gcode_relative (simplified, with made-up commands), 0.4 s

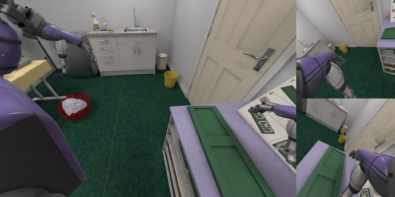R 495 -174 996, 0 0 -100, 93 38 0, 96, tips 15 -34 108, 21 127 110, 4 128 110, -13 128 107. L 349 471 1113, 0 0 -100, -100 0 0, 96, tips 15 12 123, 21 -106 124, 4 -106 125, -13 -107 122. Base. Head 32 42. Camera 168 45 1284, 62 39 -67, 53 -85 0

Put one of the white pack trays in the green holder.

T1 G91 G1 X-6.0 Y-88.5 Z-32.4 A0.2 B0.0 C6.3 S96.0
